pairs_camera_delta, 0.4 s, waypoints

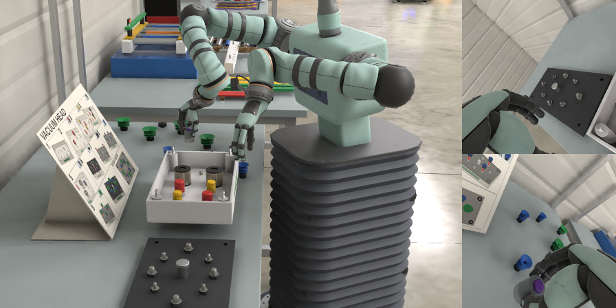R -120 -63 1891, 0 93 37, -69 -27 68, 21, tips 13 24 104, 20 57 105, 5 57 105. L 32 -7 1462, 0 93 37, 36 -34 87, 53, tips 13 -6 105, 20 -72 105, 6 -72 106. Base. Camera 750, 0 -93 -37

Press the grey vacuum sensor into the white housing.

R: position x=+22 y=-1 z=-93 rotation rx=-0.2 ry=-7.8 rz=-3.2 grip=-15 thumb thumb_x=+1 thumb_y=+13 thumb_z=-3 index index_x=-1 index_y=-8 index_z=-2 middle middle_x=+0 middle_y=-6 middle_z=-2 | L: position x=+4 y=+3 z=-10 rotation rx=-0.2 ry=-7.0 rz=-3.1 grip=+1 thumb thumb_x=+0 thumb_y=-1 thumb_z=+0 index index_x=+0 index_y=+0 index_z=+0 middle middle_x=+0 middle_y=+0 middle_z=+0 | base forward=+0 left=+0 turn_left=+0.0
